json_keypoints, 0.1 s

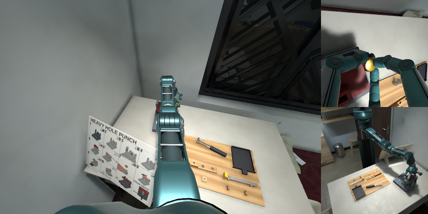R 683 303 155, 41 -38 -83, -28 -92 28, 17, tips 0 -22 153, 5 3 147, -19 11 153. Base. Head 34 46. Camera 97 46 742, 58 39 -71, 56 -83 0
{"arm": {"points": [633.3, 348.3, 254.6, 687.8, 319.7, 150.0, 677.3, 285.8, 160.3], "thumb": [0.0, -22.2, 152.7], "index": [5.5, 3.2, 146.9], "middle": [-18.9, 10.9, 152.6]}, "base": [0.0, 0.0, 0.000], "head": [0.596, 0.794]}

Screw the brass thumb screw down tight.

{"arm": {"points": [629.2, 341.2, 255.5, 687.6, 322.6, 150.4, 681.7, 284.4, 161.6], "thumb": [0.0, -23.2, 151.7], "index": [8.5, 5.2, 146.9], "middle": [-20.9, 11.9, 151.6]}}
